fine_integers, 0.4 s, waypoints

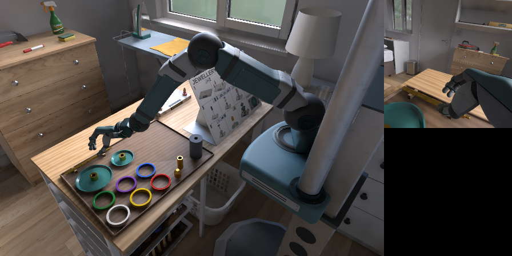R 638 424 869, 14 55 -83, 98 5 19, 25, tips 15 27 124, 24 67 125, 6 67 125. Base. Camera -139 668 1534, 56 -56 -61, -71 -71 0
63810,42392,86891,-18491,-20527,-7556,2527,1513,2669,12412,2387,6693,12529,611,6699,12511,0,0,0

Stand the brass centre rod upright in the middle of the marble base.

63854,42362,84687,-18481,-20530,-7576,1960,1511,3121,12407,2389,6501,12552,610,6399,12513,3,2,1
